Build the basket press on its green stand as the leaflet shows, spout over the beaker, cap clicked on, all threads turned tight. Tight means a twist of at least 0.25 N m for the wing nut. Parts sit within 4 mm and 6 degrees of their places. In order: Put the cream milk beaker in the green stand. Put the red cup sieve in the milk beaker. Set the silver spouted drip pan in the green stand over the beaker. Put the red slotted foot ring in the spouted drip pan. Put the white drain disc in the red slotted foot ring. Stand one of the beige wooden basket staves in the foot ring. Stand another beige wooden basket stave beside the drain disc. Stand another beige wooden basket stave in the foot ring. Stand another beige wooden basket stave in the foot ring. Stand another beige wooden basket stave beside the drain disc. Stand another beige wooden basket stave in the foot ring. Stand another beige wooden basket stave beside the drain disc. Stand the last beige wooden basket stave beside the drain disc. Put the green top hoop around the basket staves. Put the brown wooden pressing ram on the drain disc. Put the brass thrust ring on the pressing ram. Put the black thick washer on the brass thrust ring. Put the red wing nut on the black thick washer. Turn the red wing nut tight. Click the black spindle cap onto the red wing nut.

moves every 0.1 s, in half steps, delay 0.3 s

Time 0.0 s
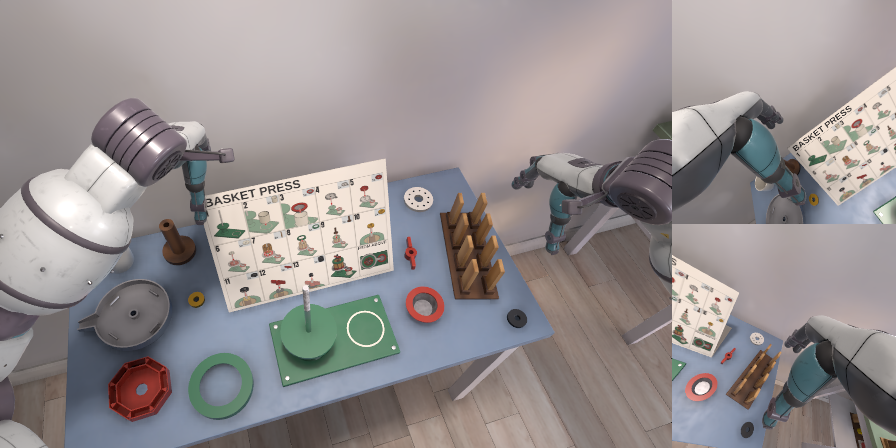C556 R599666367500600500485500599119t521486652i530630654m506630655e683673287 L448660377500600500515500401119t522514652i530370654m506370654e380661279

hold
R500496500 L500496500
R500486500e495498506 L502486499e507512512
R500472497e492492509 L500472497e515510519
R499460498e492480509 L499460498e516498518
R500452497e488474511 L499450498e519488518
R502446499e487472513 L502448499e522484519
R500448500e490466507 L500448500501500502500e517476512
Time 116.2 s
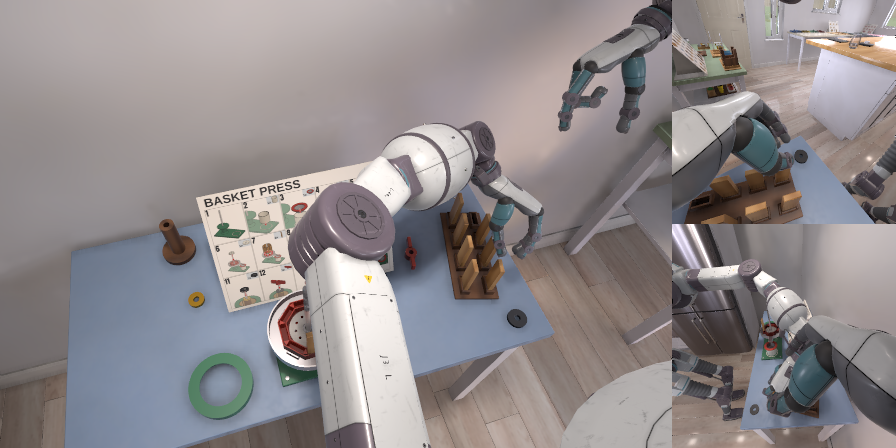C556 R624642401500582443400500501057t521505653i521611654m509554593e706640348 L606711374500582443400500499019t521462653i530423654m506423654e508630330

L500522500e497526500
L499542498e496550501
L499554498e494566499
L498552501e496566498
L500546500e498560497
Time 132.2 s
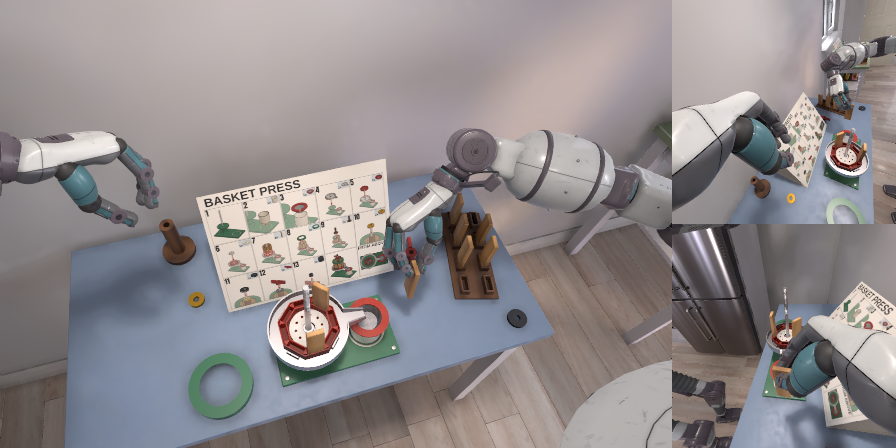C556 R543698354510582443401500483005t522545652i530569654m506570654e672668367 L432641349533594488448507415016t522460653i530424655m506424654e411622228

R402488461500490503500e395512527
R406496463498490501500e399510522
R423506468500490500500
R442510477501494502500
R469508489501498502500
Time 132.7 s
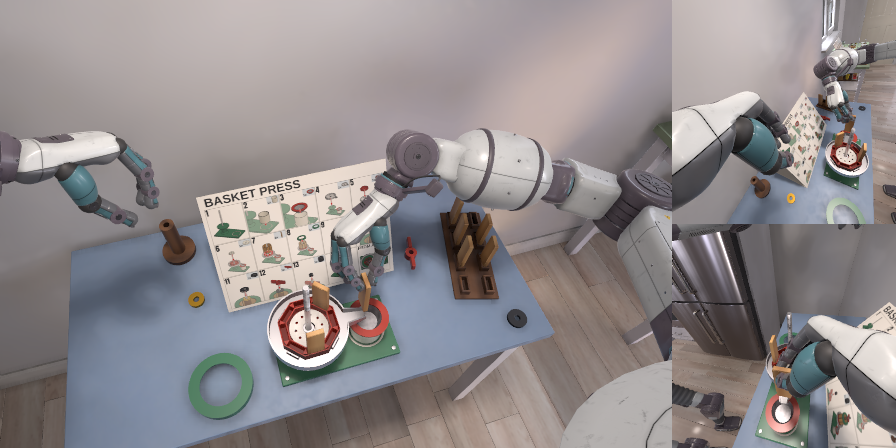C556 R517694344515582444404500473005t522545652i530569654m506570654e644671375 L432641349533594488448507415016t522460653i530424655m506424654e411622228

hold
hold
hold
R496500498501502502500t503515495
R489502496
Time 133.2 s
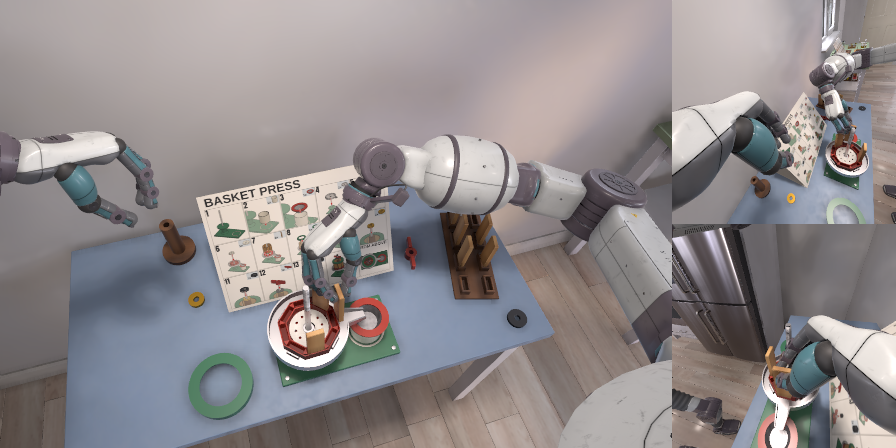C556 R510695341517582445405500470005t522545652i530569654m506570654e635672376 L432641349533594488448507415016t522460653i530424655m506424654e411622228

R489504496501502504500
R492506496
R496506498501502502500
R497508500
R497512500
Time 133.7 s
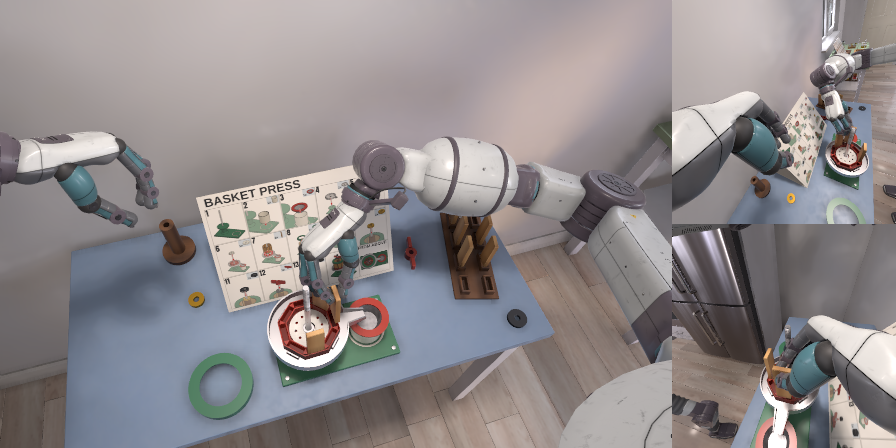C556 R508696340514583446404498471005t522545652i530569654m506570654e635673376 L432641349533594488448507415016t522460653i530424655m506424654e411622228

R499514498
R500516500
R501518502
R500524500
R500526500
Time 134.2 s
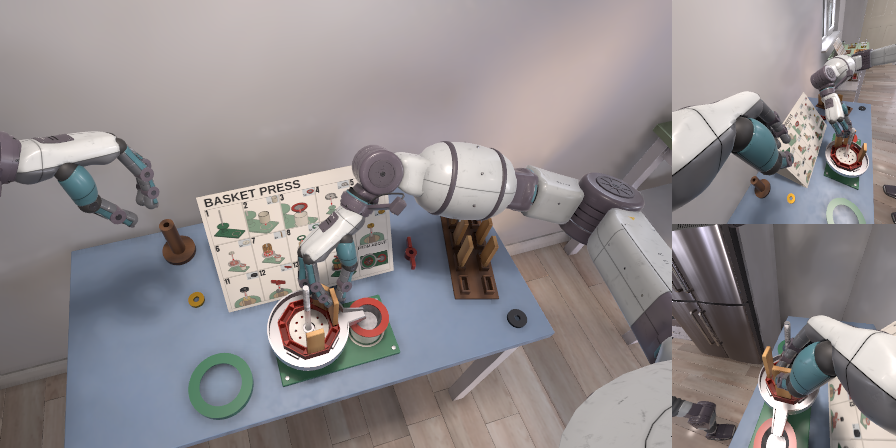C556 R507699340514583446404498472005t522545652i530569654m506570654e635675375 L432641349533594488448507415016t522460653i530424655m506424654e411622228

R500518500
hold
hold
Rt501512496i500492497m500496498
Rt500504499i500497499m500499499
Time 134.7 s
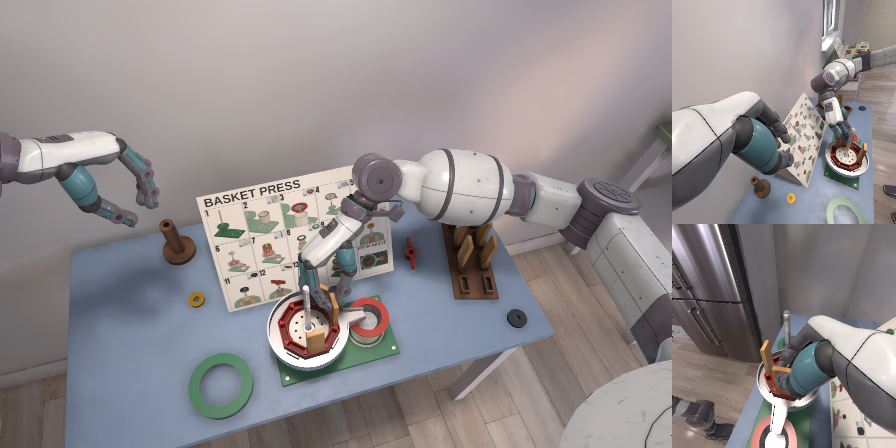C556 R507704340514583446404498472005t522545652i530569654m506570654e635677375 L432641349533594488448507415016t522460653i530424655m506424654e411622228

Rt500499500i500501500m500501500
hold
Rt500499500i500501500m500501500
Ri500501500m500501500
Rt500497500i500503500m500503500
Rt500496500i500504500m500503500
Rt500497500m500503500
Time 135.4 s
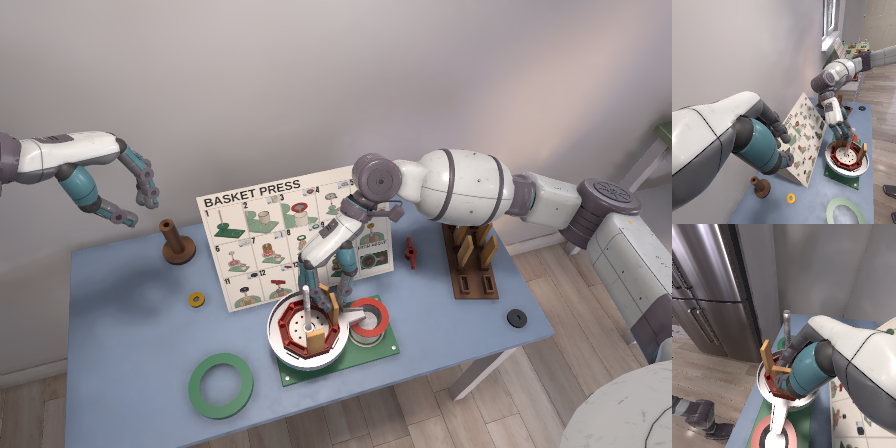C556 R507704340514583446404498472009t522542653i530571654m506572654e635677375 L432641349533594488448507415016t522460653i530424655m506424654e411622228

Ri500503500m500503500
hold
hold
R500496500
R500476500e502482506
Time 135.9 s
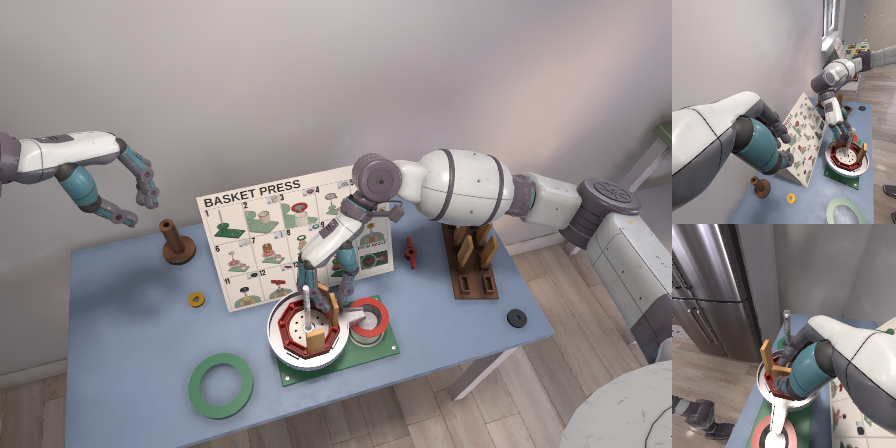C556 R507704340514583446404498472016t522539653i530576654m506576654e635677375 L432641349533594488448507415016t522460653i530424655m506424654e411622228

R500454500
R500442500
R503446500
R517460512500502500500
R537478525
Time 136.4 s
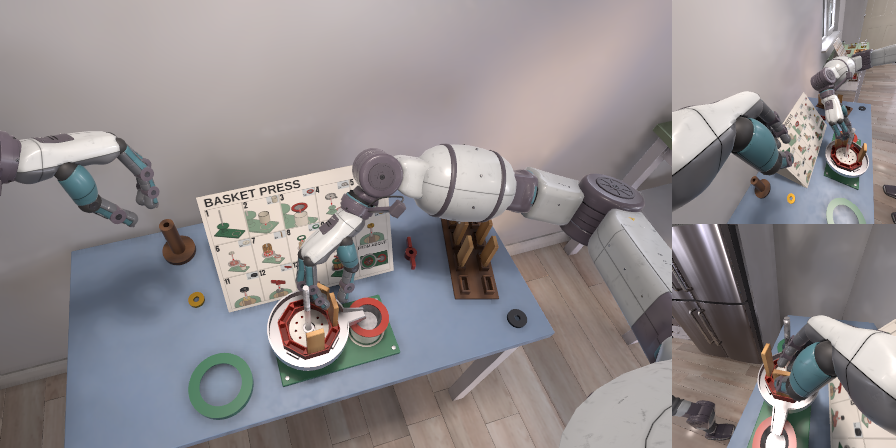C556 R507697340514583446404498472017t522539653i530577654m506577654e635673376 L432641349533594488448507415016t522460653i530424655m506424654e411622228

R559494538499504498500e561488494
R576498547499506498500e577486489
R588504553500506500500e589490482
R592510555500508500500e591492478
R592516555499508498500e589492475
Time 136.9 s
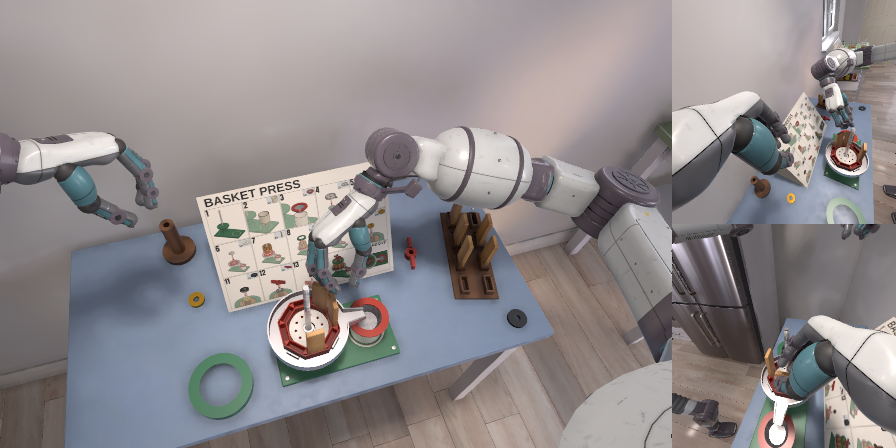C556 R516690346513583446403498475017t522539653i530577654m506577654e646669375 L432641349533594488448507415016t522460653i530424655m506424654e411622228

R592520555499508498500e584490471
R592522555499508498500e580488469
R592524555499508498500e576488467
R590528555499508498500e569490468
R588530553499508498500e564488469
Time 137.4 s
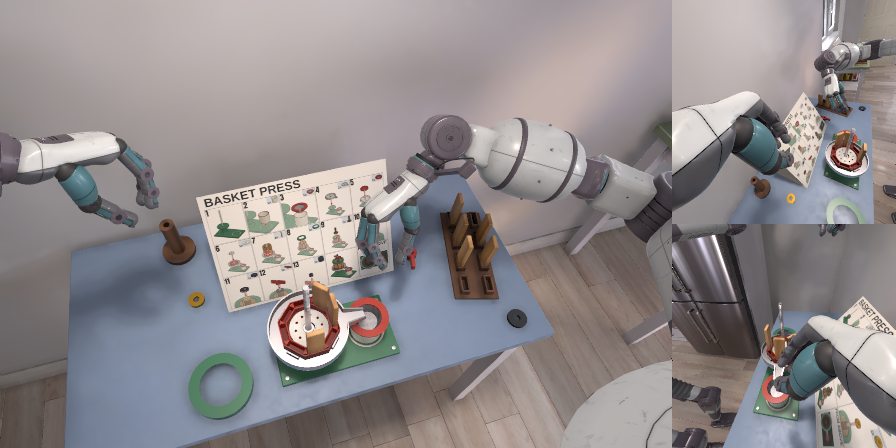C556 R540694361509583445402498482017t522539653i530577654m506577654e670667368 L432641349533594488448507415016t522460653i530424655m506424654e411622227

R588534553499508498500e559490468
R588538553500508497500e556488468
R586542550500508497500e550488470
R585546548499508498500e544490472
R580548549499506498500
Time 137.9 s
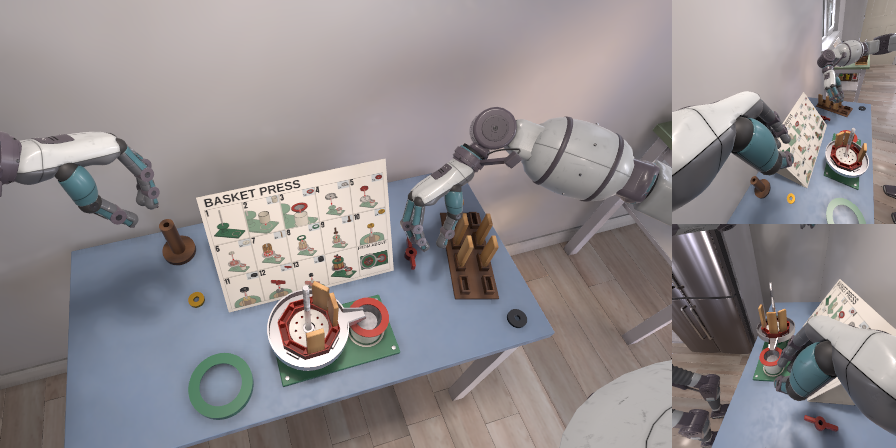C556 R564702375504582443401498490017t522539653i530577654m506577654e688664359 L432641349533594488448507415016t522460653i530424655m506424654e411622227

R575552546500506497500
R561550537500506497500
R546540528502506499500
R524522515
R508508504
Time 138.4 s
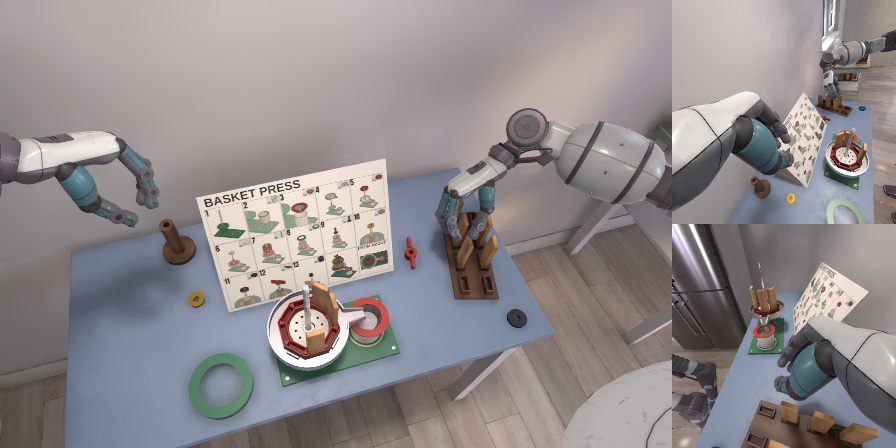C556 R585714388501582442400500497017t522539653i530577654m506577654e697663353 L432641349533594488448507415016t522460653i530424655m506424654e411622228

hold
hold
R498514501
R498530501499500498500
R500538500
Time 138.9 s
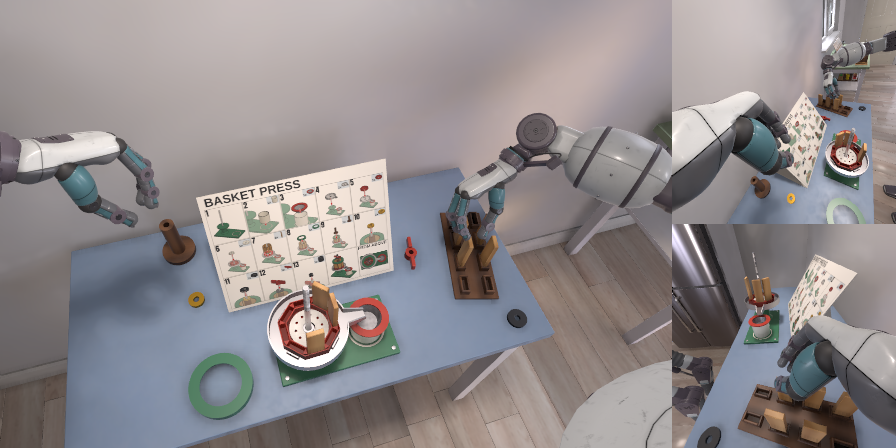C556 R589718390500582443400500499017t522539653i530577654m506577654e698663352 L432641349533594488448507415016t522460653i530424655m506424654e411622228

R500536500
R497530500
R499522498e495502504
R500512500
R501504502
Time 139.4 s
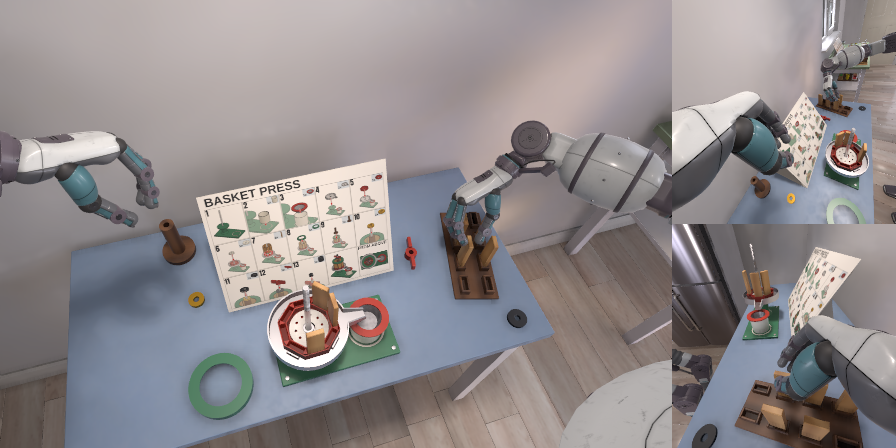C556 R589726391501582442400500499017t522539653i530577654m506577654e697666352 L432641349533594488448507415016t522460653i530424655m506424654e411622228

hold
hold
Ri500499500m500499500
Rt500504500i500496500m500495500
hold
Ri500495500m500495500
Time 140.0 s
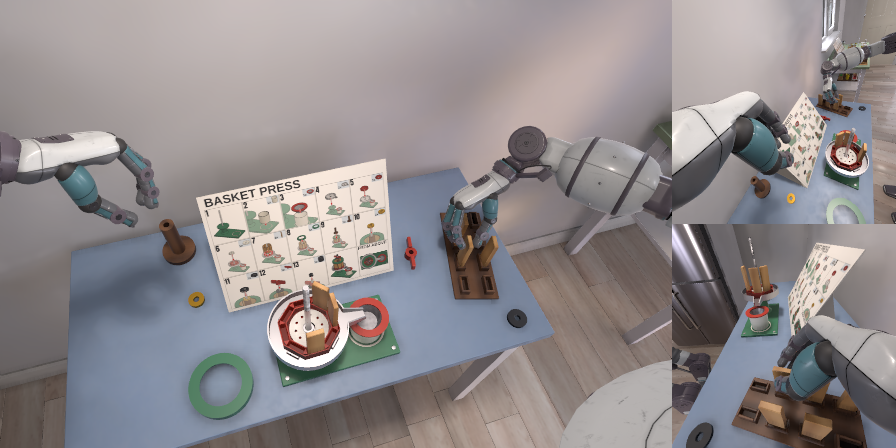C556 R589728390501582443400500499017t522539653i530577654m506577654e696666352 L432641349533594488448507415016t522460653i530424655m506424654e411622228

Rt499503500i500495500m500495500
Ri500495500m500495500
Rt500499500i500499500m499500500
Rt501506498i500497498m500499499
Rt501513496i500493497m500497498
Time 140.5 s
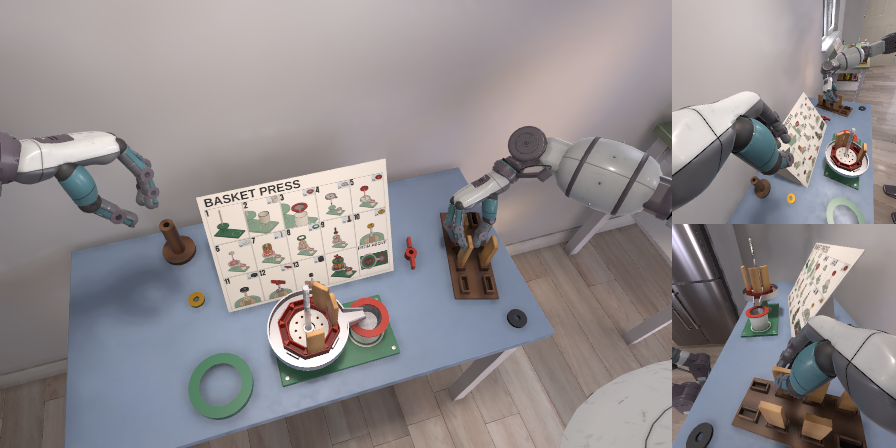C556 R589728390501582443400500499007t522542653i530570655m506570655e696666352 L432641349533594488448507415016t522460653i530424655m506424654e411622228

Rt502517494i500490496m501495497
hold
Ri499490496m500494497
R500498500
R500484500t501515496
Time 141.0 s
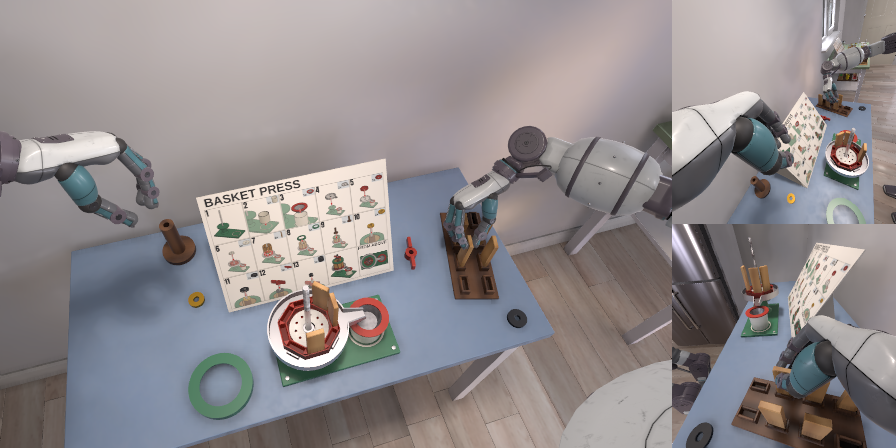C556 R589728390501582443400500499005t522545652i530570654m506570654e696666352 L432641349533594488448507415016t522460653i530424655m506424654e411622228

R500468500
R499460498
R498462497500504500500
R491466494500510500500
R481468492498518501500
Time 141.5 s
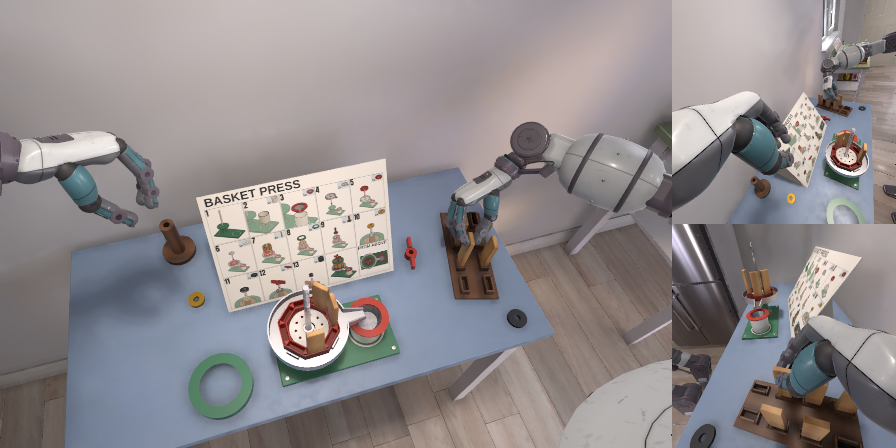C556 R589723390501582443400500499005t522545653i529570654m506570654e697664352 L432641349533594488448507415016t522460653i530424655m506424654e411622228

R467462487498526501500
R454452482500534500500
R436446476501536502500
R423446471501536502500e512474496
R413450471501536502500
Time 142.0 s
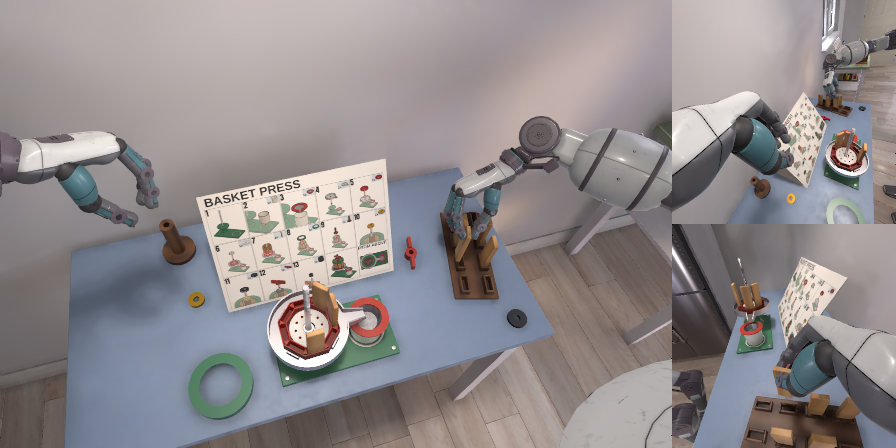C556 R582713388491582443402501517005t522545653i529570654m506570654e702660349 L432641349533594488448507415016t522460653i530424655m506424654e411622228

R407452473501534502500
R403458471500530503500
R401462470500528503500
R399468466501526502500
R399470466501524502500e445508540
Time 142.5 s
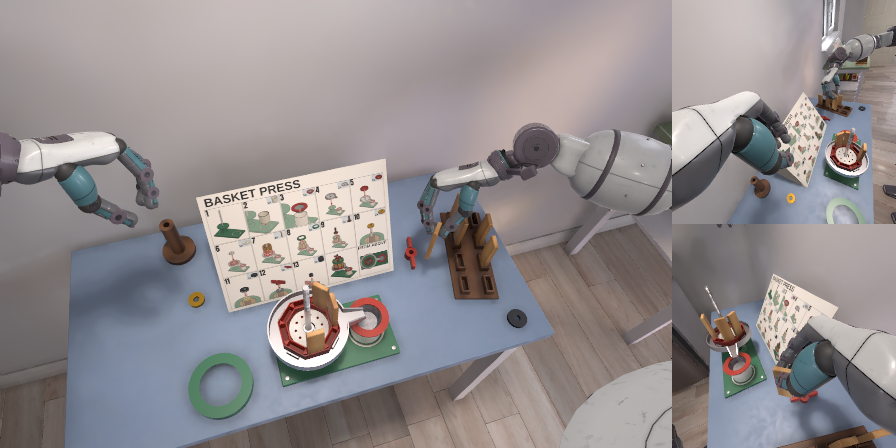C556 R559700381474582449411501546005t522545653i529570654m506570654e700657352 L432641349533594488448507415016t522460653i530424655m506424654e411622228

R398474465501524502500e439510542
R396478466501524502500e428514545
R396484463501526502500
R397486461501526502500
R397490458500528500500
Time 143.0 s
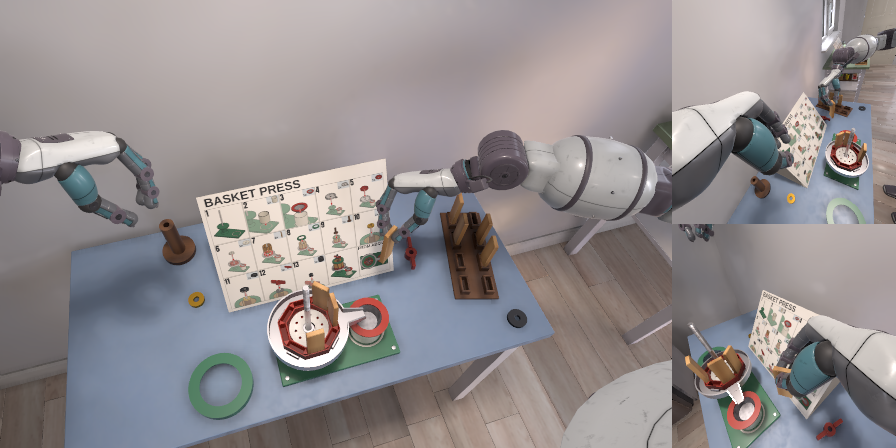C556 R532693372464582456423501564005t522545653i529570654m506570654e685660362 L432641349533594488448507415016t522460653i530424655m506424654e411622228

R398494455502530499500
R401500452502532499500e383542534
R408508449503536500500e379544527
R426514449503538500500e384546516
R444518450503536500500e396548506
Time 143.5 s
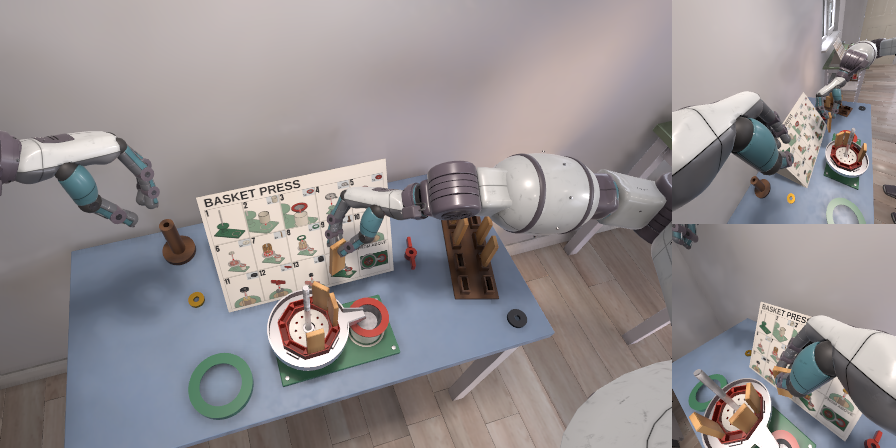C556 R505691362454582466442501581005t522545653i529570654m506570654e659669372 L432641349533594488448507415016t522460653i530424655m506424654e411622228

R464518460500532500500e417540500
R480518470500524500500
R491510484502514499500
hold
hold
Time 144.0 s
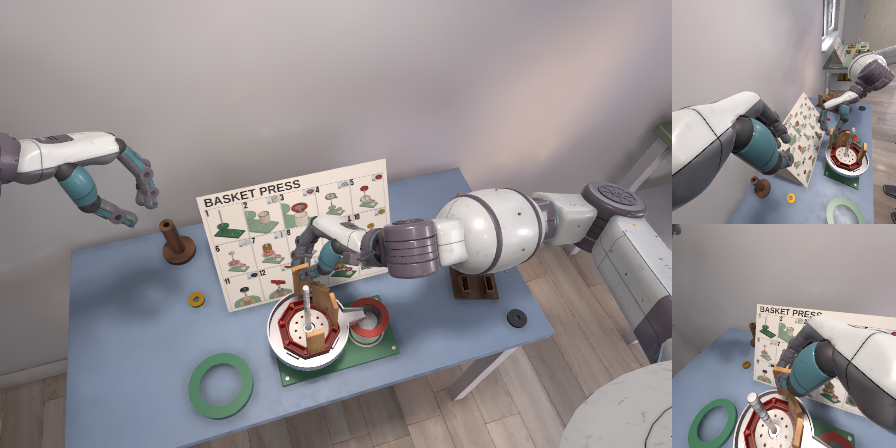C556 R492695351446582481468501595005t522545653i529570654m506570654e636680373 L432641349533594488448507415016t522460653i530424655m506424654e411622228

hold
R501502494
R503502490500498500500
R504504489
R504506489500498500500
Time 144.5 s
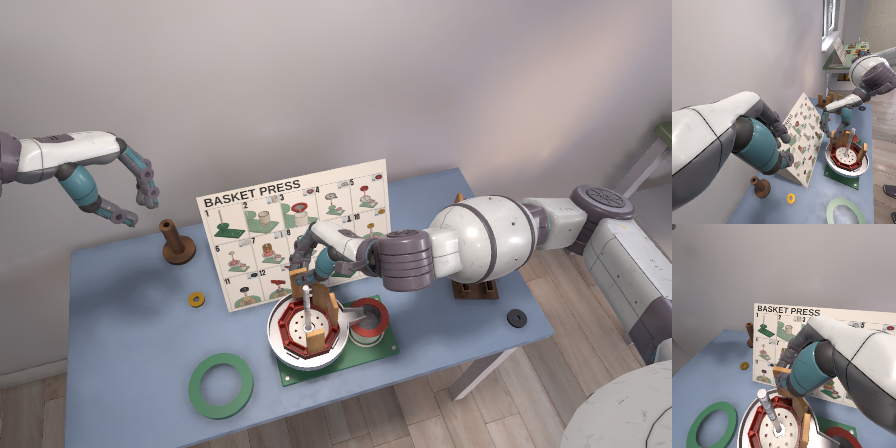C556 R492695350446582483470500595005t522545653i529570654m506570654e634681373 L432641349533594488448507415016t522460653i530424655m506424654e411622228

R504508492
R502508496
R502512499
R500514500
R500516500
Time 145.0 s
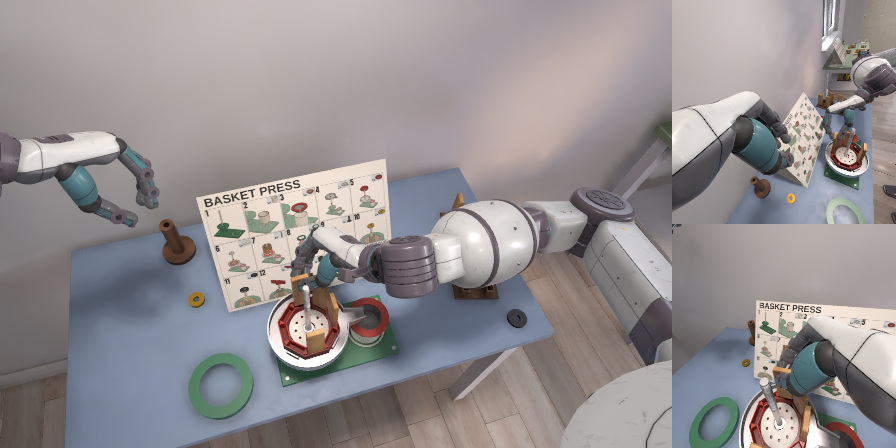C556 R493697348446582482469500595005t522544653i529569654m506570654e635682373 L432641349533594488448507415016t522460653i530424655m506424654e411622228

R500518500
R500524500e506508495
R500526500e508508494
R500518500t501516494i500491497m501495498e505506496
hold
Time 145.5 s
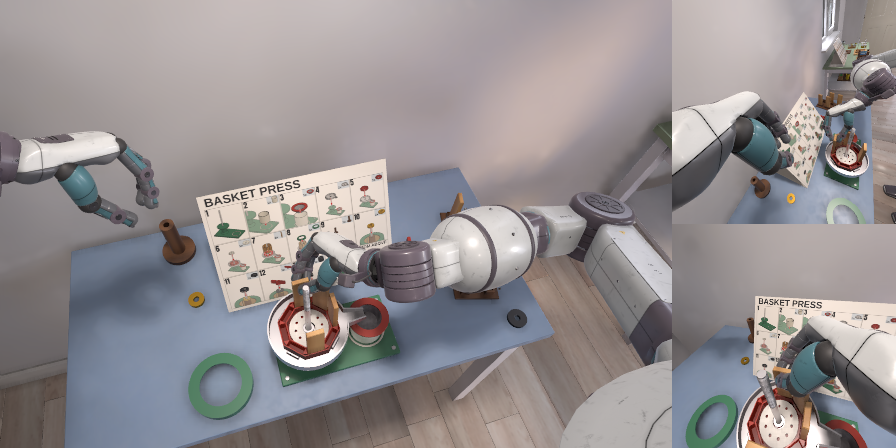C556 R493702348446582482469500595005t521544653i529569654m506570654e636684372 L432641349533594488448507415016t522460653i530424655m506424654e411622228

hold
hold
Rt501512496i500493498m500496499
Rt500504499i500498499m500499500
Rt500499500i500501500m500501500
hold
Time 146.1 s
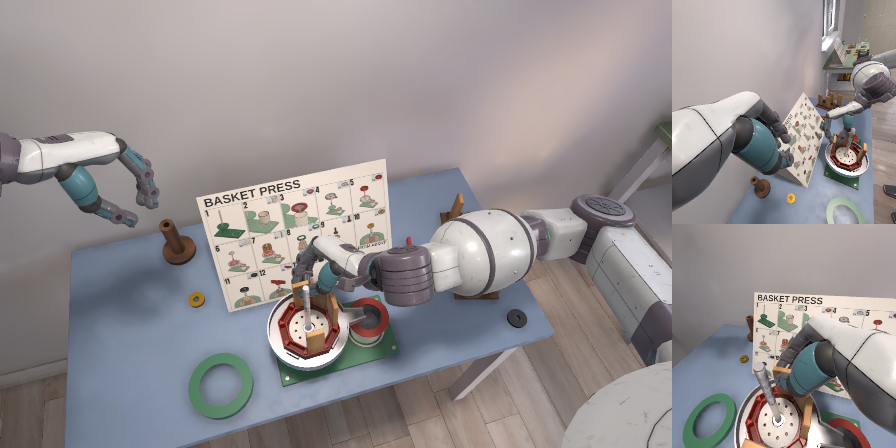C556 R493704348446582482469500595005t522544652i530570654m506570654e637685371 L432641349533594488448507415016t522460653i530424655m506424654e411622228

Rt500499500i500501500
Ri500501500m500501500
Rt500497500i500503500m500503500
Rt500497500i500503500m500504500
Ri500503500
Ri500503500m500503500
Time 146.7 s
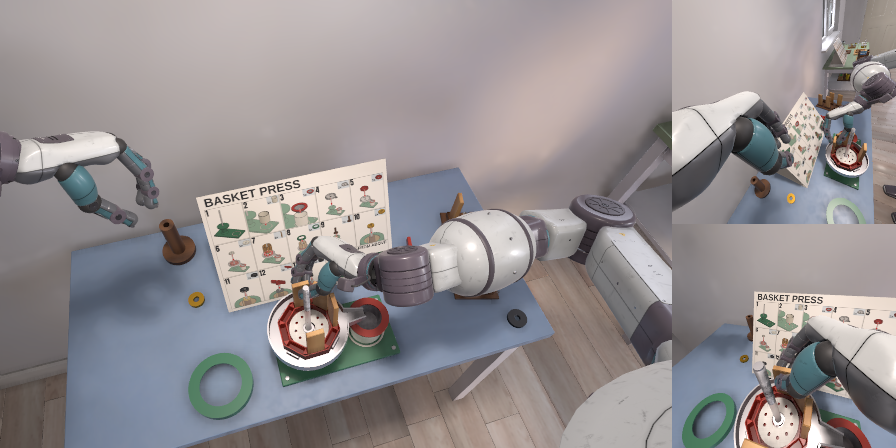C556 R493704348446582482469500595010t522542653i530572654m506572654e637685371 L432641349533594488448507415016t522460653i530424655m506424654e411622228

hold
hold
R500496500m500501500
R500474500i500501500
R500450500
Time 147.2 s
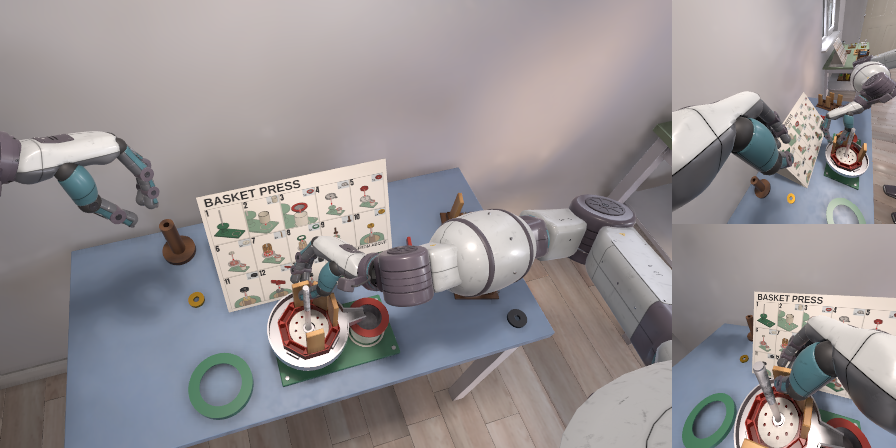C556 R493704348446582482469500595017t522539653i530576654m506576654e637685371 L432641349533594488448507415016t522460653i530424655m506424654e411622228

R500440500500498500500e489468516
R503448500500496500500e498466514
R516460511500486500500
R533470523500472500500
R562476541500462500500
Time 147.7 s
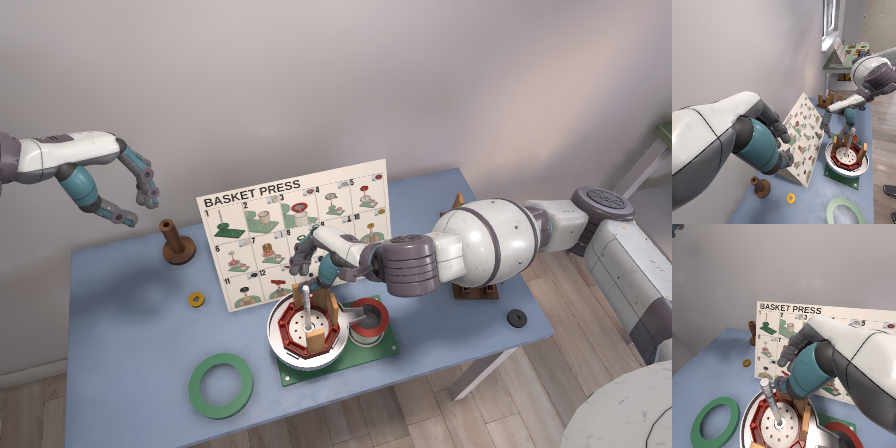C556 R493693348446582481467500595017t522539653i530577654m506577654e635679374 L432641349533594488448507415016t522460653i530424655m506424654e411622228

R583478552498458501500e639442484
R596486560498460501500e645442472
R599494563498466501500e632448465
R599506563498472501500e621458458
R599514563498474501500e606464454
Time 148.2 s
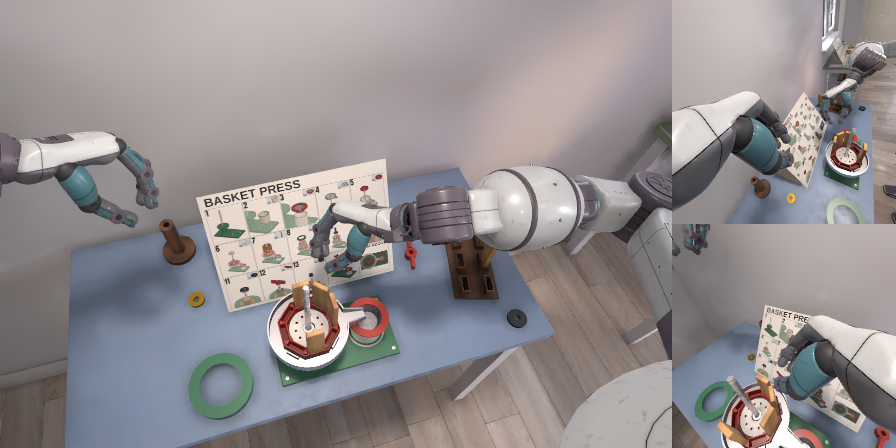C556 R509687358455583466440500580018t522539653i530577654m506577654e662667371 L433641349533594488448507415016t522460653i530424655m506424654e411622228

R597520564498476501500
R597524564498480501500
R597530562500480500500
R596532560500480500500
R593534560500478500500
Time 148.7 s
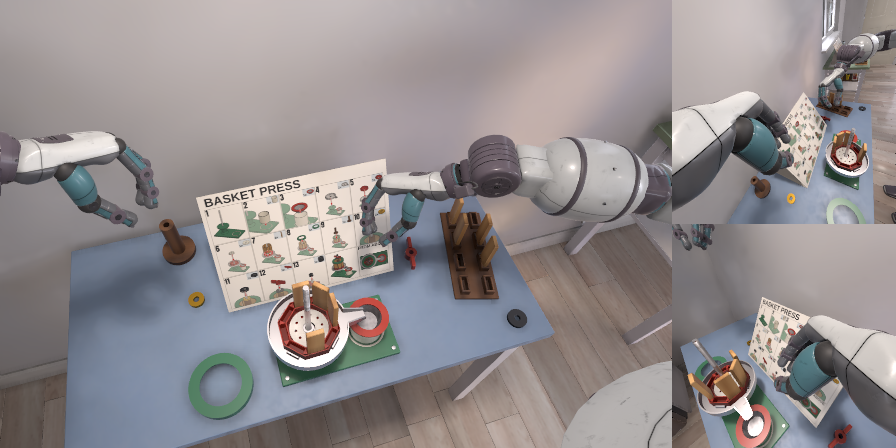C556 R535691373463582457423500564018t522539653i530577654m506577654e688658360 L432641349533594488448507415016t522460653i530424655m506424654e411622227

R592538561499478498500
R591540559499476498500e522496483
R589546558499472498500
R587548557499470498500
R584552557499466498500
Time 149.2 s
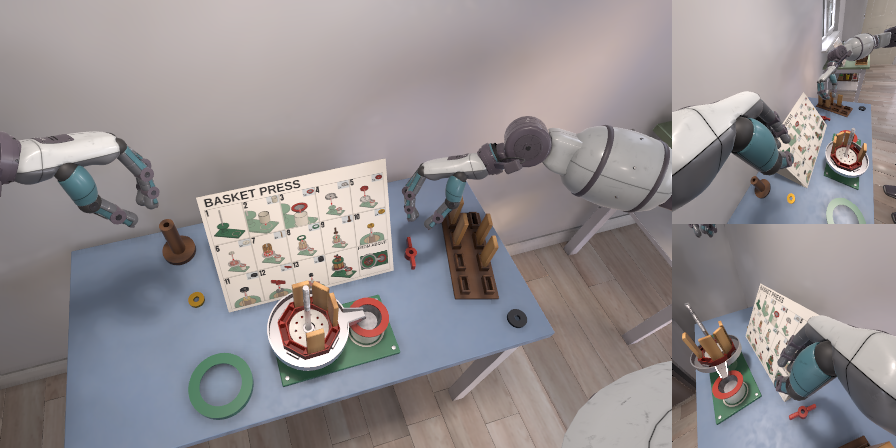C556 R560700388472582450412500548018t522539653i530577654m506577654e699657352 L432641349533594488448507415016t522460653i530424655m506424654e411622227

R582554555499460498500
R576558550499454498500
R562552541500456497500e450528530
R543540530500462497500e450518533
R523522517500476497500
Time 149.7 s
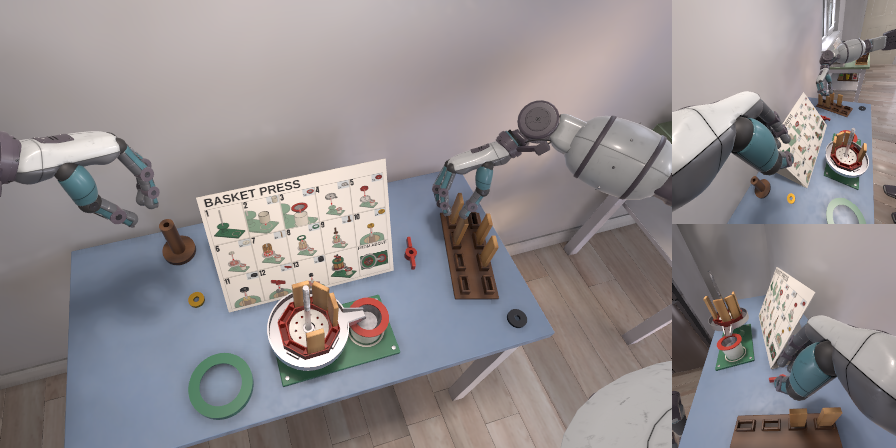C556 R582713403489582444401499517018t522539653i530577654m506577654e695663354 L432641349533594488448507415016t522460653i530424655m506424654e411622228

hold
hold
R499500498500498497500
hold
hold
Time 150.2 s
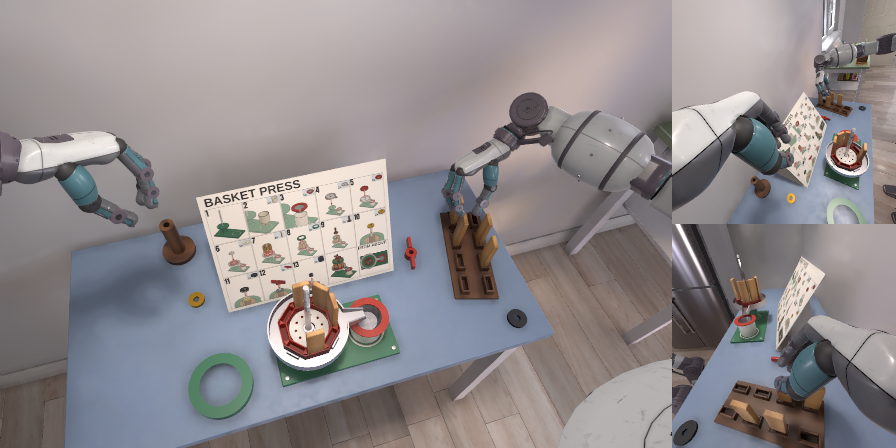C556 R589718407499582443400499499018t522539653i530577654m506577654e688666358 L432641349533594488448507415016t522460653i530424655m506424654e411622228

hold
hold
R500516500
R500530500
R500538500
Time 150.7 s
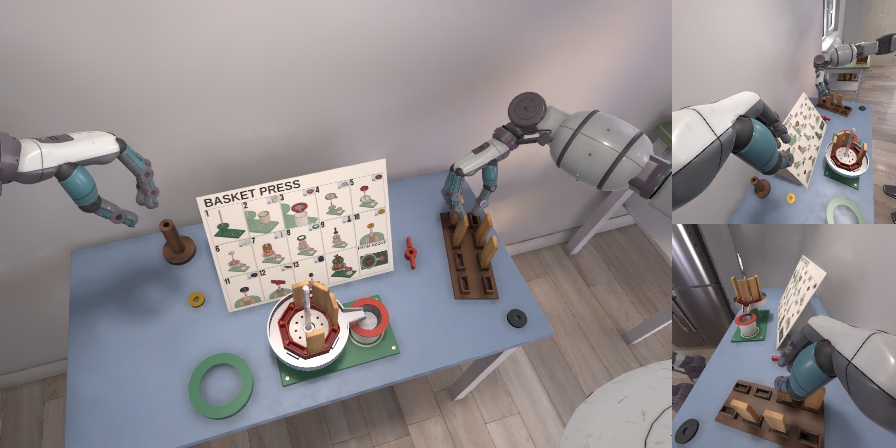C556 R589718407501582443400500499018t522539653i530577654m506577654e688666359 L432641349533594488448507415016t522460653i530424655m506424654e411622228

R500534500
R499530498
R499522498
R500512500
hold
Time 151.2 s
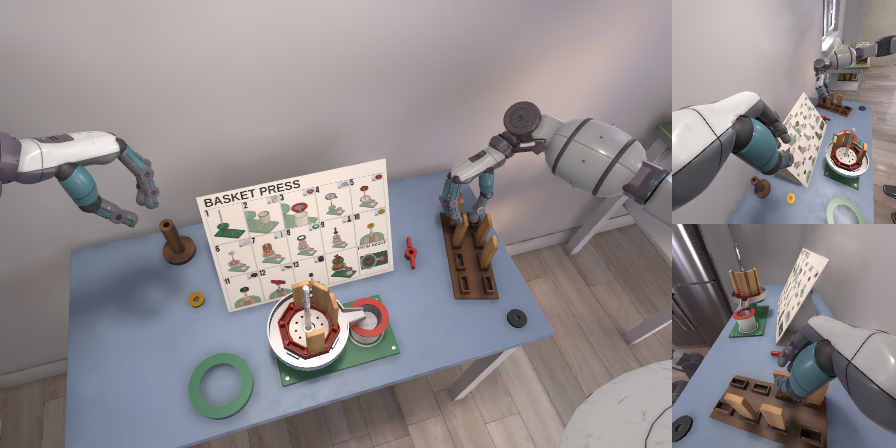C556 R589727407501582443400500498018t522539653i530577654m506577654e687669358 L432641349533594488448507415016t522460653i530424655m506424654e411622228

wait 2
Rt500502500i500498500m500497500
Rt500503500i500496500m500496500
Rm500496500
Rt499503500i500496500m500496500
Rt499503500i500496500m500496500
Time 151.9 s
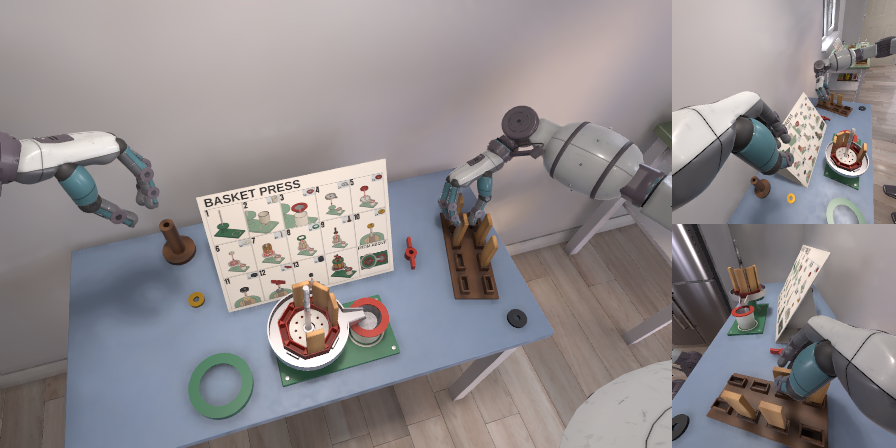C556 R589728407501582443400500499014t522541653i530576654m506575654e687670358 L432641349533594488448507415016t522460653i530424655m506424654e411622228

Ri500496500m500496500
Rt500498500i500496500m499500500
Rt500503499i500499499m500500499
R500502500t501510497i499496498m500498499
Rt502518495i499492497m500495498
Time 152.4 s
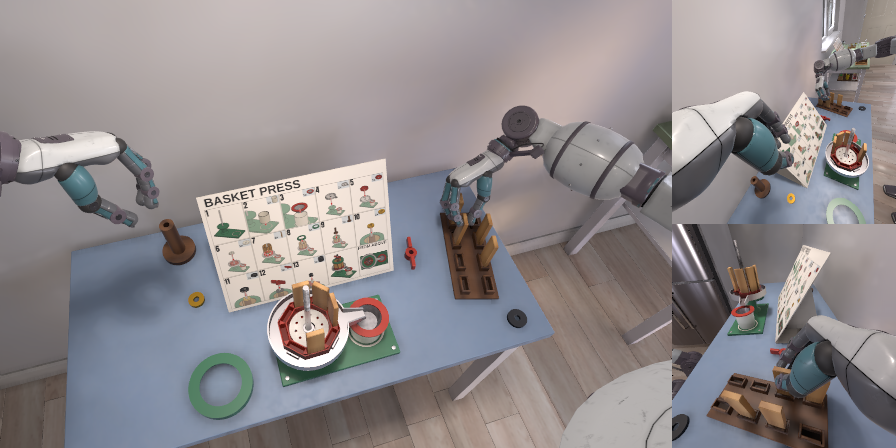C556 R589728407501582443400500499008t521542653i530571655m506571655e687670358 L432641349533594488448507415016t522460653i530424655m506424654e411622228

Rt502517495i499491497
Ri500490496m500494497
R500492500
R500476500
R500462500m501494498
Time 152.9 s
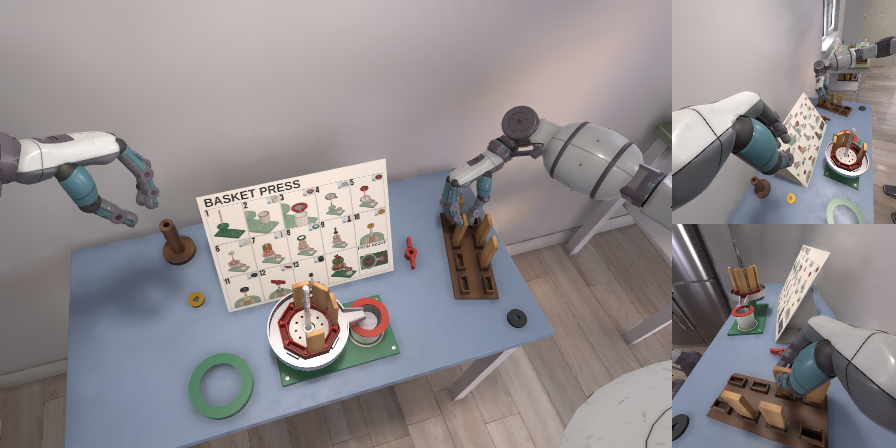C556 R589728407501582443400500499005t521545652i529570654m505571654e686670358 L432641349533594488448507415016t522460653i530424655m506424654e411622228

R496458498500502500500
R487458493e505480504
R472456486499504498500
R451452479500508500500
R431450472500510500500
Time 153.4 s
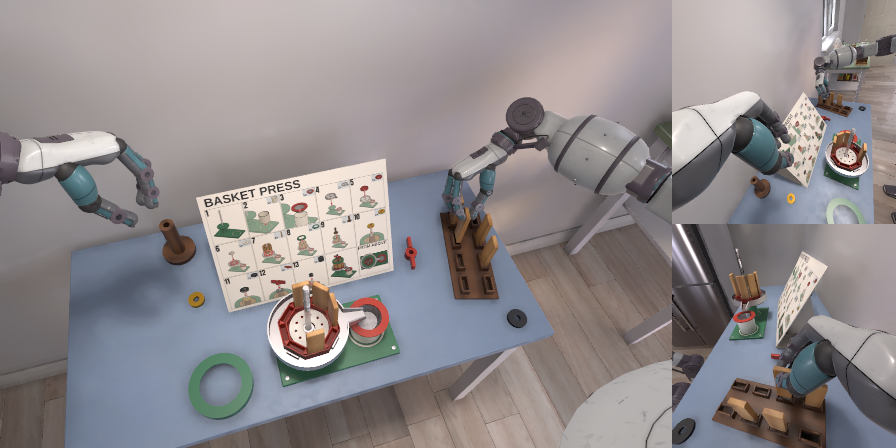C556 R588720406500582443400500499005t522545653i530570654m506571654e688666358 L432641349533594488448507415016t522460653i530424655m506424654e411622228

R417450468500510500500
R410452465500510500500e481494515
R408456465500512503500e478492517
R408462465500512503500
R405466464500512500500
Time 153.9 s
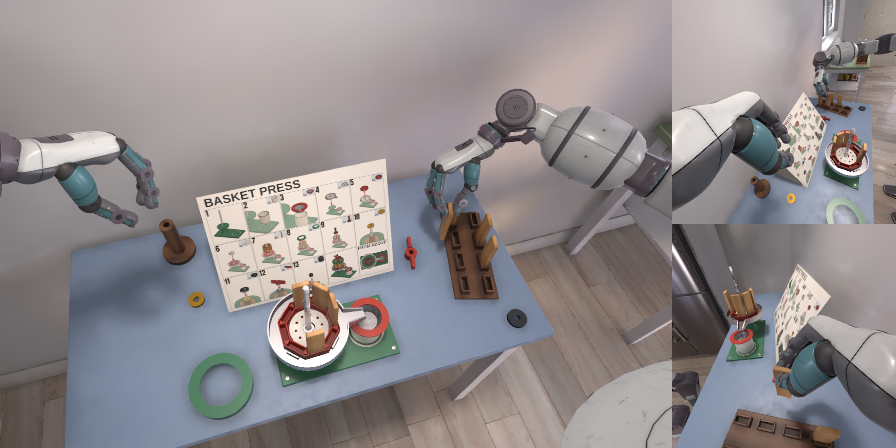C556 R569707399497582443400501507005t522545653i530570654m506570654e685664361 L432641349533594488448507415016t522460653i530424655m506424654e411622228

R404470463500512500500
R402472461500514503500
R402476461500514503500e459500522
R402478461501512502500e453496524
R404478460501512502500e450496523
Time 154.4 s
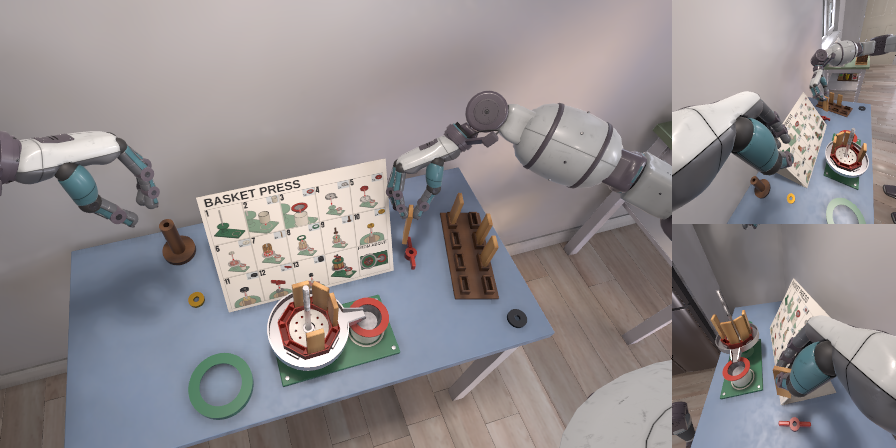C556 R544698389490582444402501518005t522545653i530570654m506570654e676665366 L432641349533594488448507415016t522460653i530424655m506424654e411622228

R403482456501512502500
R403484456501512502500
R402486454501514502500
R404488453501514502500e436496521
R406490449501512502500e435494520
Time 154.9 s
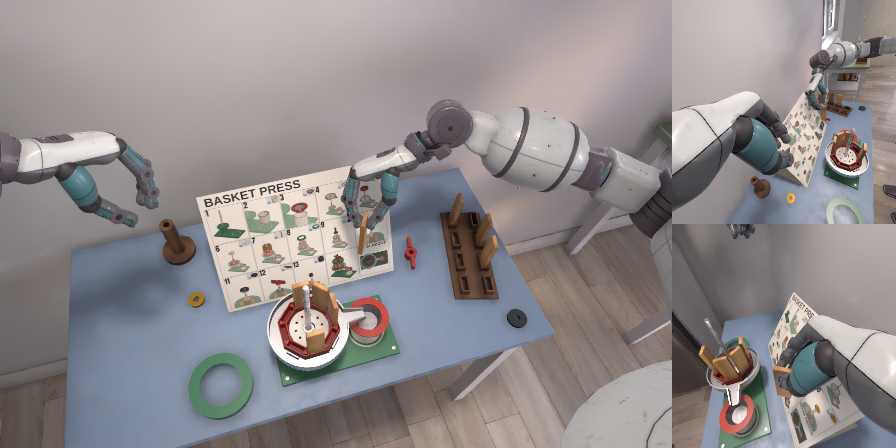C556 R518693378484582445404501528005t522545653i530570654m506570654e661665373 L432641349533594488448507415016t522460653i530424655m506424654e411622228

R408494445500512500500e433496518
R411500440500514500500e431500515
R415504434501514502500e433502511
R425508429501512502500e440506508
R443514425501510502500e452512504
